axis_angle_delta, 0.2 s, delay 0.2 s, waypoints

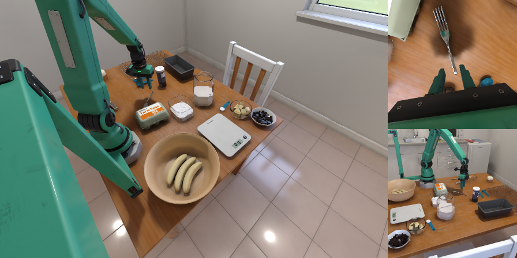R 284 247 833, 0 0 -100, -66 75 0, 35. Camera 29 -463 1330, 41 47 -79, 76 -65 0

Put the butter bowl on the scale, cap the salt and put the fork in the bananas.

position: -0.6 -0.2 -2.1; rotation: -0.86 0.29 -0.42 0.2
